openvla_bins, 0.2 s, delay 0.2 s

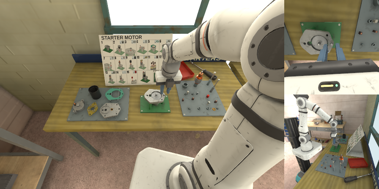R 116 -17 640, 0 62 79, 99 -8 6, 22. Camera 605, 0 -62 -79

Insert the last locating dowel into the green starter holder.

145 123 129 128 145 150 51
